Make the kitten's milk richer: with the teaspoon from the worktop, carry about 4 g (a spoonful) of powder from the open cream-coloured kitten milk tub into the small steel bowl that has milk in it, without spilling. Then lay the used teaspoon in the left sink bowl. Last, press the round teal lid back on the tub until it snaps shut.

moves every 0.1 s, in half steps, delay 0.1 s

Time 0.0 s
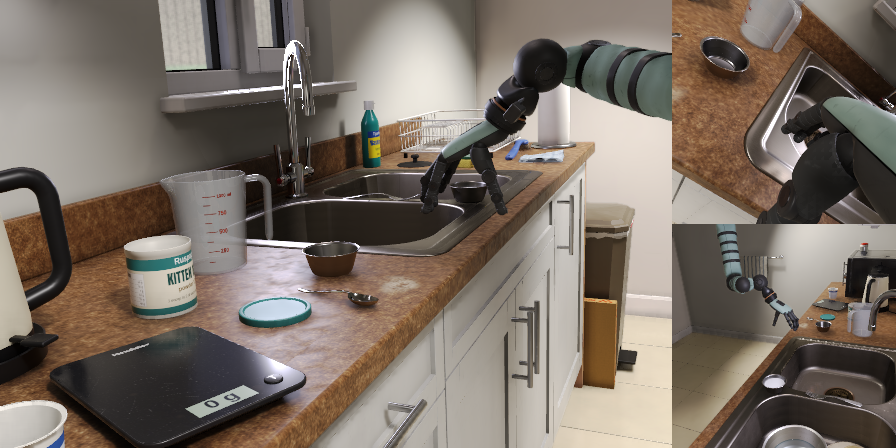C512 R546558516500600500410500544096t515488623i526605624m505606625r484606622l460602603e607518447

hold
B502497500
B507491500
B515481500
B522472500
B528464500
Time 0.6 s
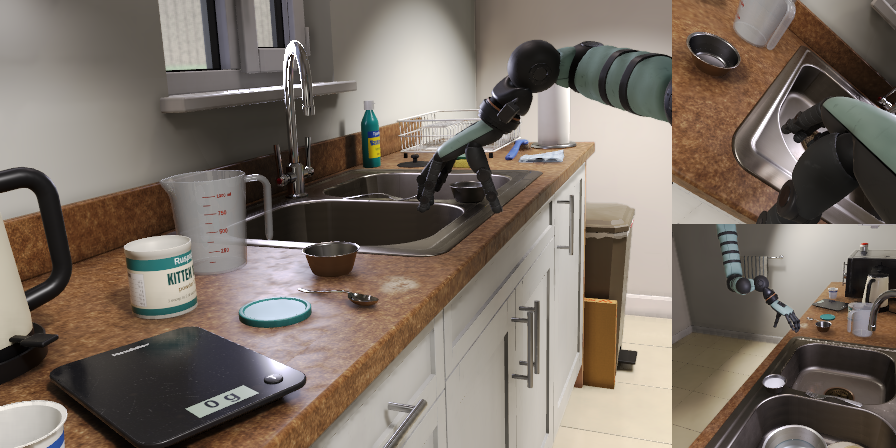C512 R544558522500600500410500544096t515488623i526605624m505606625r484606622l460602603e606518452

B533458500
B537452500
B539450501
B539449501
B539450500
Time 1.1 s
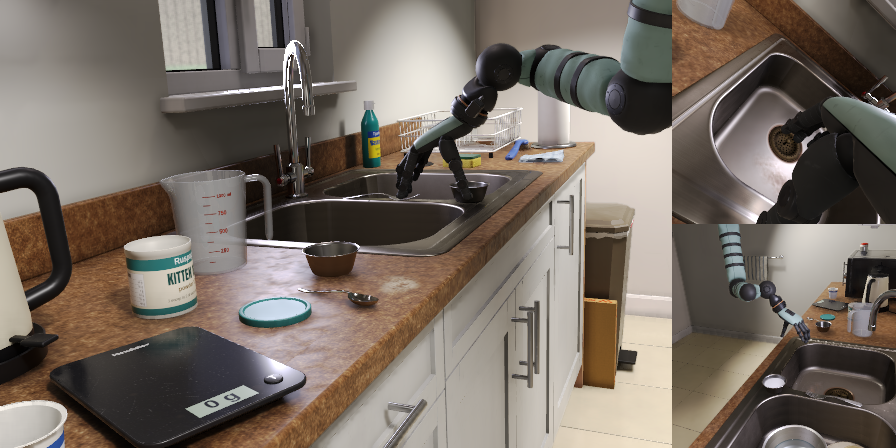C512 R538558553500600500410500544096t515488623i526605624m505606625r484606622l460602603e600518481

B537452500
B533457500
B528463500
B523471500
B517479500
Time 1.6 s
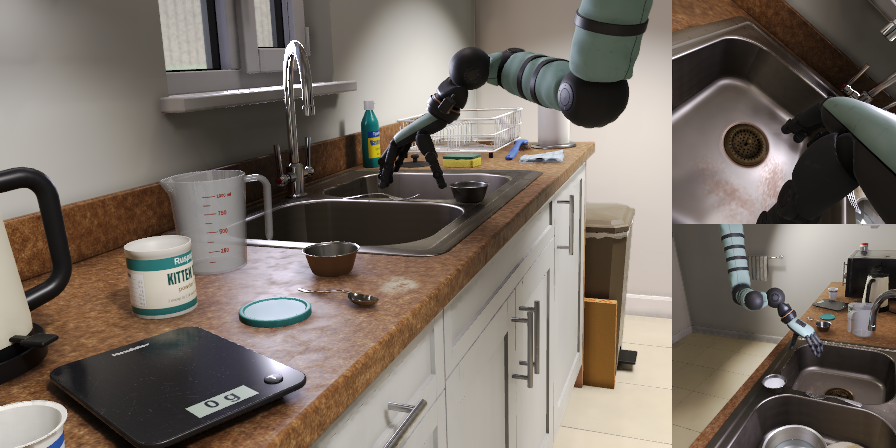C512 R532558583500600500410500544096t515488623i526605624m505606625r484606622l460602603e594518512

B510488500
hold
hold
hold
hold
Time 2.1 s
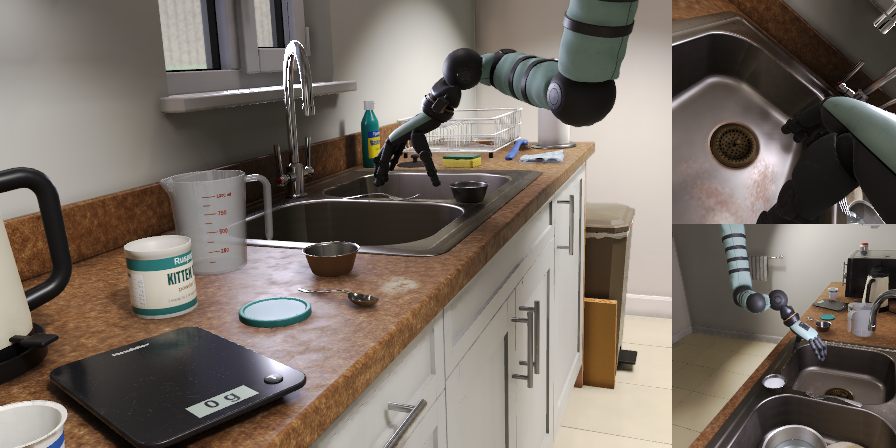C512 R530558588500600500410500544096t515488623i526605624m505606625r484606622l460602603e592518520

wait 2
Rm500496500
Rm500476497r501484501l501495502
Rm500449480r504456492l506472506
Ri500499500m500444456r505438465l512443491
Rm500464456r503451447l512441462
Rm500486471l506465453
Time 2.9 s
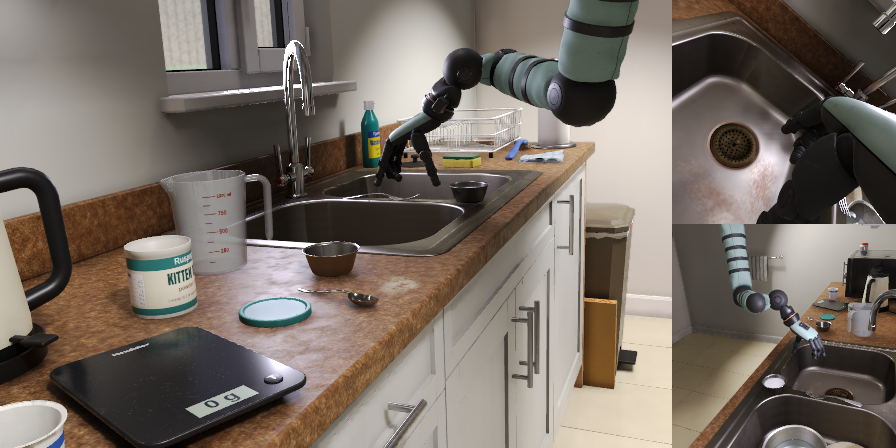C512 R530558588500600500410500544078t515488623i526605625m505557607r488563613l466573609e592518520

Rl501491467
Rm500499495r500499493l499502487
R499500499t500501500i500496501r500500496l500500495
R489498480503498503500t500504501i499491501m500500497
R476496454506494506500t500507501i499489501r500501498
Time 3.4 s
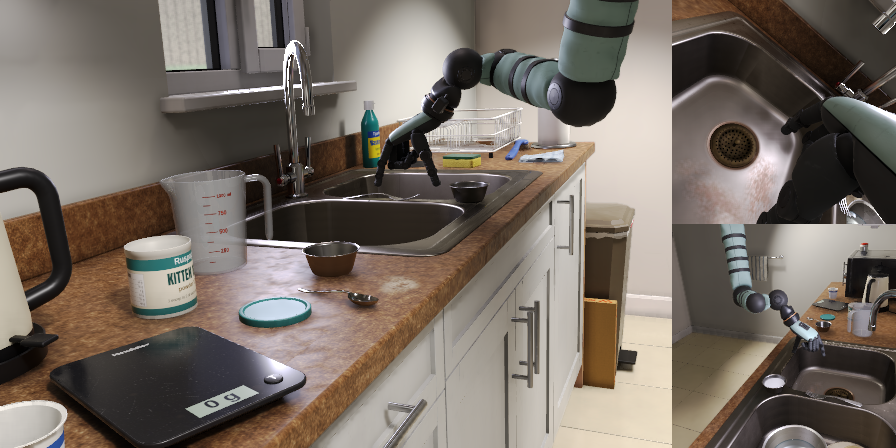C512 R530558588500600500410500544071t515488623i526604625m505544575r489539568l473538561e592518520

R465496426508492506500t500510501i499488500
R458494413508490506500t500511501i499489495
R458494401507488507500t500511497i499489490
R458494401505488509500t500511492i499490486
R463496397504486507500t500511487i499491488
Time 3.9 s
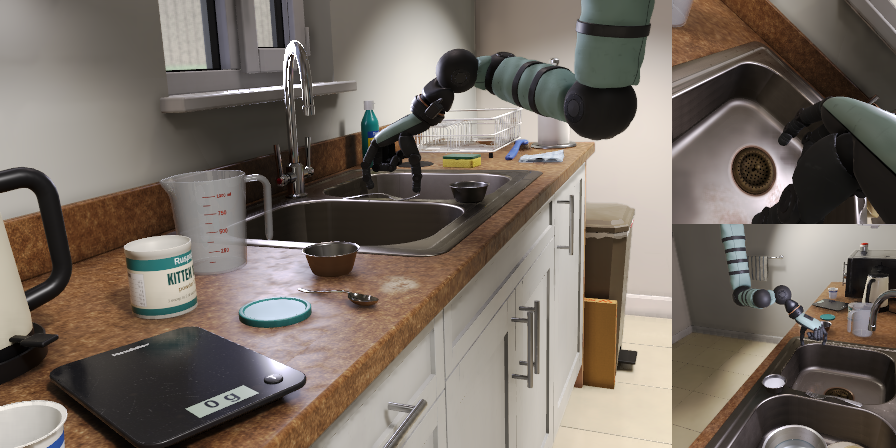C512 R520557569494600507407492536047t515502624i524584621m505544574r489540566l473537560e594522503

R464494399503484506500t500510486i499491493
R467492399500484506500t500510491i499490498
R468492400500484506500t500511496i499489500
R470494399498484504500t500511499i499495500
R470494399499482501500t500505500i500496500
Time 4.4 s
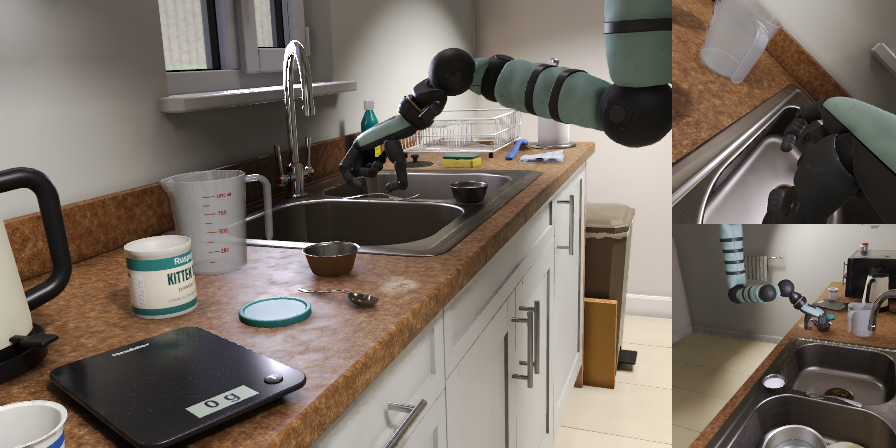C512 R511555541488599507403487522022t515519609i523569610m505544574r489540566l473537560e602523488

R470494399497482500500
R470494399496482498500t500500499i500498500
R467494399497482497500t500501500
R464494399496482496500t500502500
R463494400496484493500t500504500
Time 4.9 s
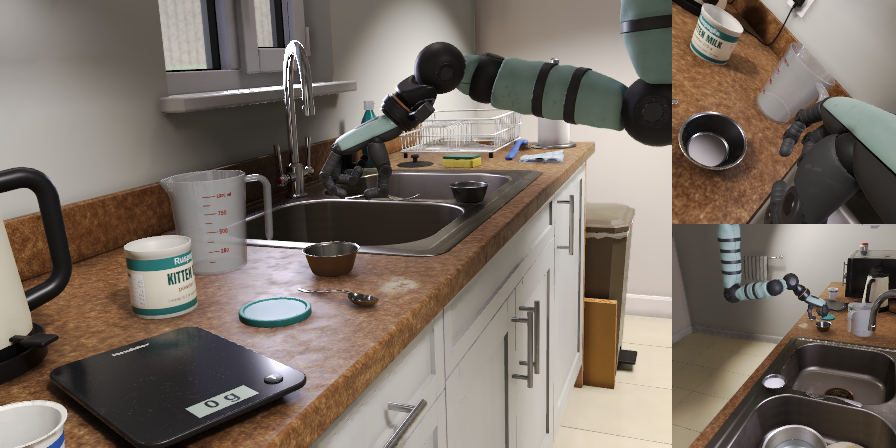C512 R502553513488599503401488506014t515525608i522565610m505544574r489540566l473537560e607523486

R458492401497484491500t500501499i500498499
R456492401497486491500t500500499i500501500
R454494406499486490500t500499500i500499500
R459496420499490490500t500501500i500501500
R466496441499492493500
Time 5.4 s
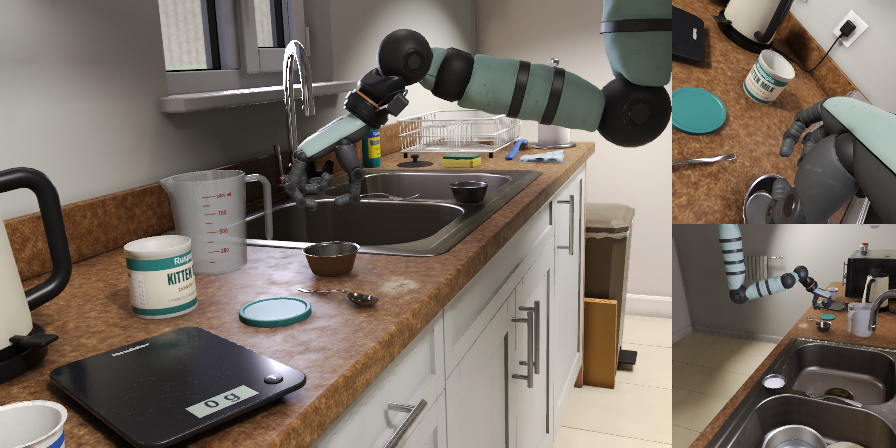C512 R491551486497600500400497492012t515526608i522564609m505544574r489540566l473537560e597523490

R484498466t500502500
R493498487
R500502497501500499500
hold
hold
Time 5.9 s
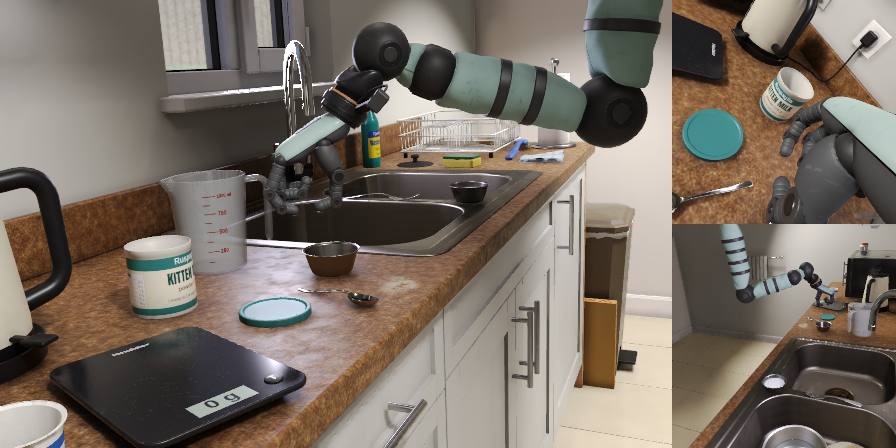C512 R487550477500600500401500488010t515528608i522564609m505544574r489540566l473537560e591523490

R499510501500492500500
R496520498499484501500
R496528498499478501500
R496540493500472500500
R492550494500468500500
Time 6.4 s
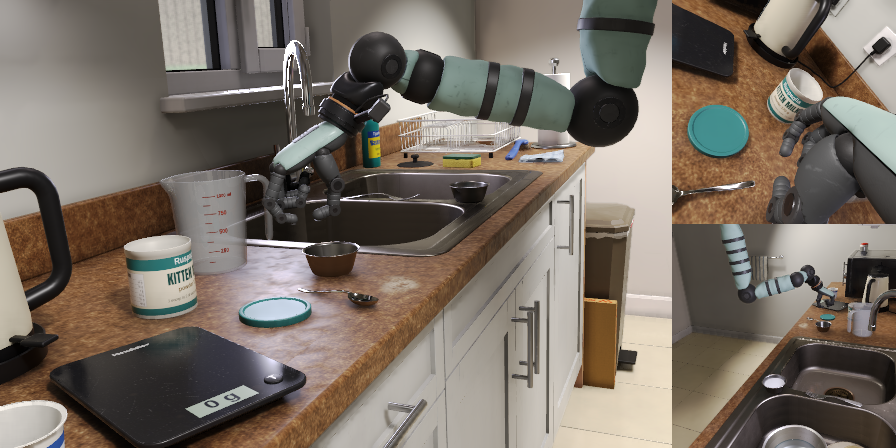C512 R486554477500600500402500478010t515529608i522564609m505544574r489540566l473537560e588523491

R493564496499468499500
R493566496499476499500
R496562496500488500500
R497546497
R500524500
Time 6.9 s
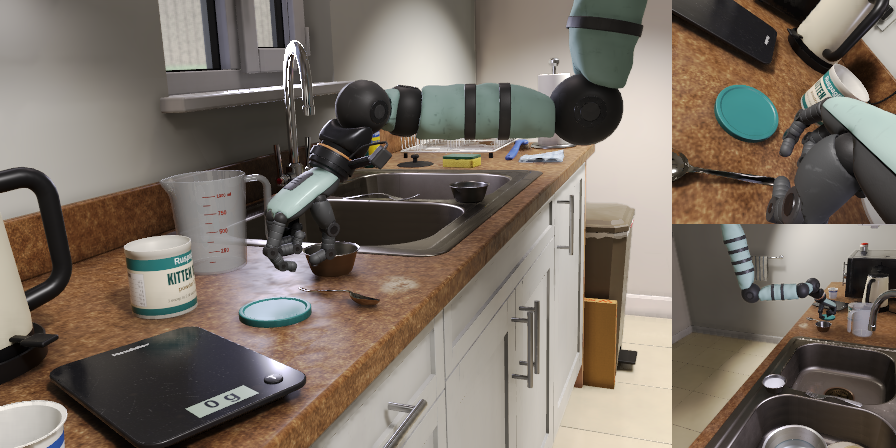C512 R484570475501600500410501456010t515529608i522564609m505544574r489540566l473537560e585522493

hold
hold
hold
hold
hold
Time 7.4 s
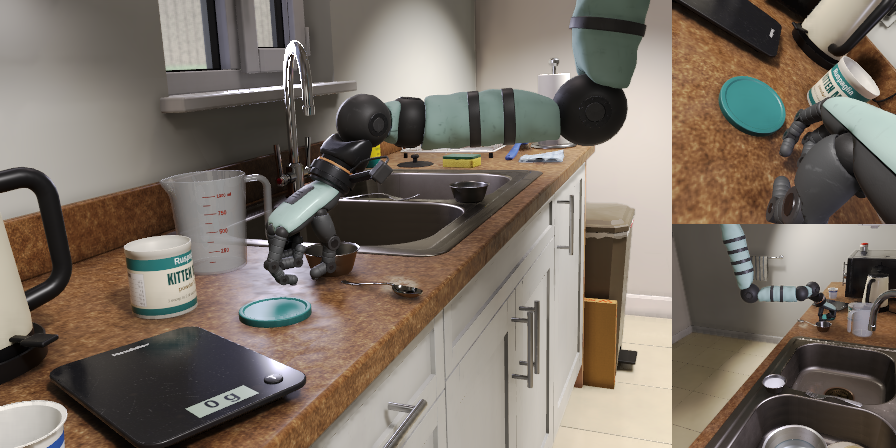C512 R484573475500600500410500456010t515529608i522564609m505544574r489540566l473537560e585522492

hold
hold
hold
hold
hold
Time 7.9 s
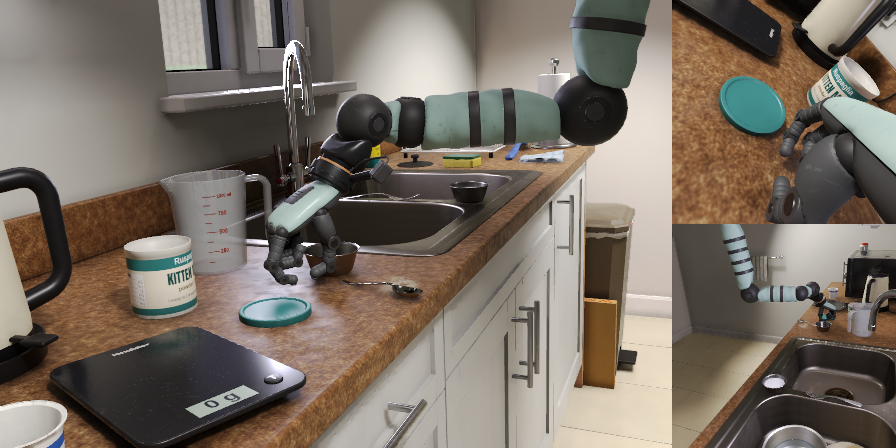C512 R484573475500600500410500456010t515529608i522564609m505544574r489540566l473537560e585522492

hold
R524494496500492500500
R548490493500484500500
R565492493500482500500
R569494495500484500500
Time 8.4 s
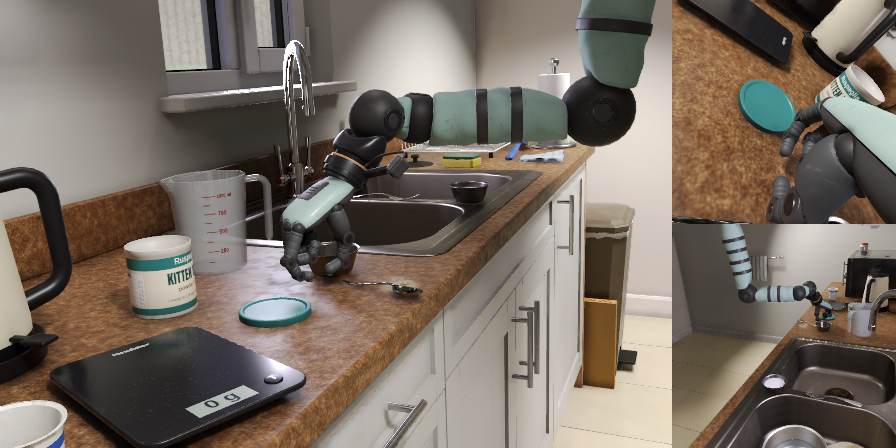C512 R491572474500600500414500449010t515529608i522564609m505544574r489540566l473537560e588523492

R569500500499490499500
R562506504
R544512505
R525520503
R508522500
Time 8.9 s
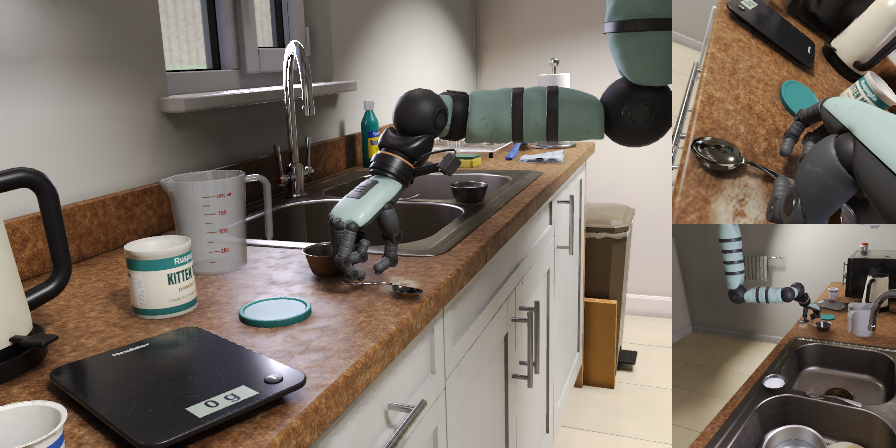C512 R506573475500600500417500444010t515529608i522564609m505544574r489540566l473537560e600523490

R499522496
R488514490500496500500
R479506484499494499500
R474500481496492496500
R473498484496490496500
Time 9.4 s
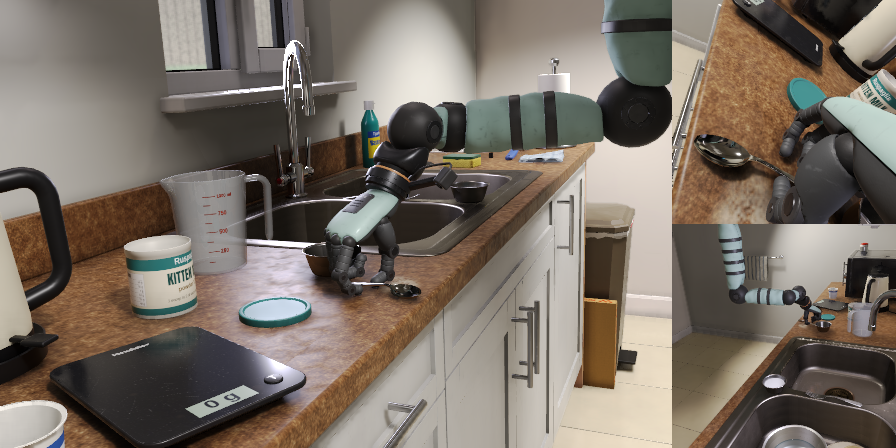C512 R504577472501600499419501442010t515529608i522564609m505544574r489540566l473537560e600523490

R475490499497492497500
R476484512497494497500
R473482521
R471486519499498499500
R484492510
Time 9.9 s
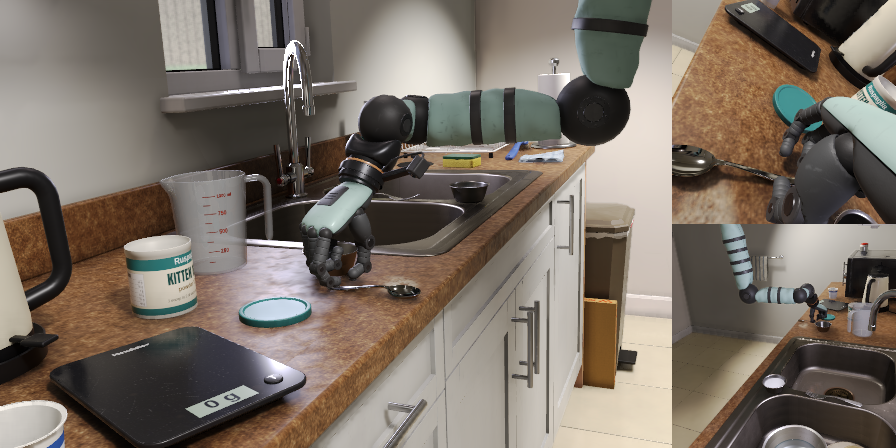C512 R497574474504600497422501437010t515529608i522564609m505544574r489540566l473537560e587523494

R493496504
hold
hold
hold
R500502500
R501504501
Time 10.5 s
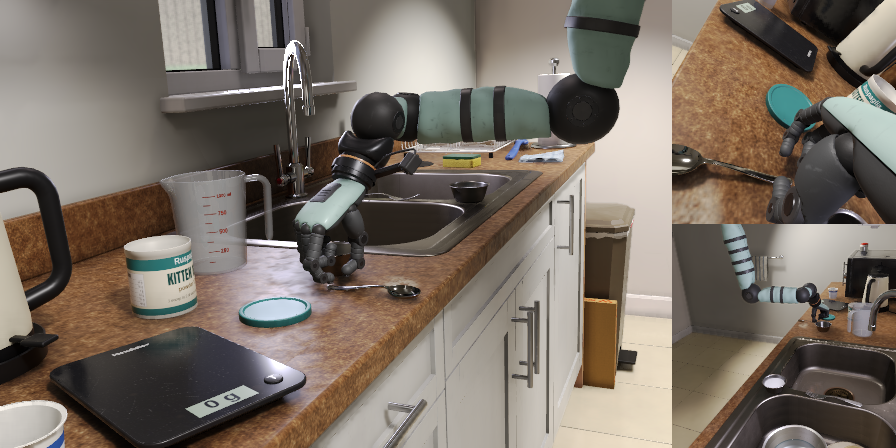C512 R495573475504600497423501437010t515529608i522564609m505544574r489540566l473537560e584522495

R503506503500502500500
R501506504
R501506504500502500500
R501506504500502500500
R501508501
